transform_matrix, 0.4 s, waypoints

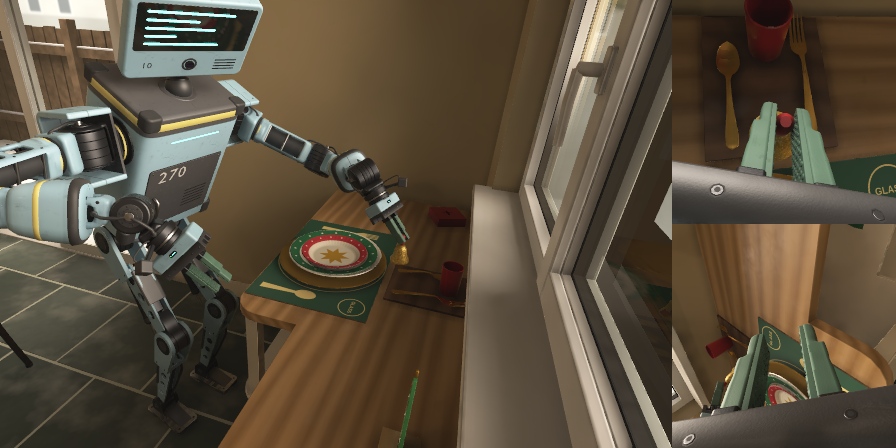R 523 -294 188, 61 37 -70, -60 -37 -71, 26. L 737 184 146, 68 -5 -74, -8 -100 0, 14. Base. Camera 1052 -787 670, -43 79 -44, 86 50 5
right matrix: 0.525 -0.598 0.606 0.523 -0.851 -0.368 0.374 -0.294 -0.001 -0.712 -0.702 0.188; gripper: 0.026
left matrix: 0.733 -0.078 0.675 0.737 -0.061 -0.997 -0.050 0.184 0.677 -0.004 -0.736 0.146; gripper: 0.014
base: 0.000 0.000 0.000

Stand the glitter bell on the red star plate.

right matrix: 0.524 -0.598 0.606 0.523 -0.852 -0.368 0.374 -0.294 -0.001 -0.712 -0.702 0.188
left matrix: 0.714 -0.251 0.654 0.592 -0.183 -0.968 -0.172 0.177 0.676 0.003 -0.737 0.161; gripper: 0.000
